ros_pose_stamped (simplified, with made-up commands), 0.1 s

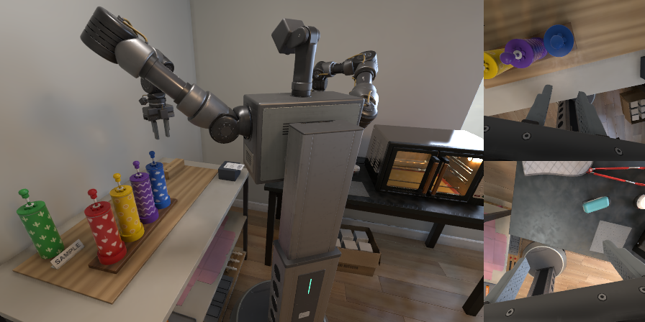R 564 -386 1182, 0 0 -100, 0 -100 0, 110. L 298 485 1233, 0 1 -100, 54 -84 -1, 37. Base. Camera -647 370 1532, 88 -21 -43, -24 -97 0
right_pose: {position: {x: 0.5639, y: -0.3865, z: 1.1823}, orientation: {x: -1.000, y: 0.000, z: 0.000, w: 0.000}}
right_gripper: {position: 0.1100}
left_pose: {position: {x: 0.2985, y: 0.4847, z: 1.2328}, orientation: {x: -0.959, y: -0.283, z: 0.001, w: 0.004}}
left_gripper: {position: 0.0366}
base: {forward: 0.0000, left: 0.0000, turn_left: 0.000}

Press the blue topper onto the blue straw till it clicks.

finished: true
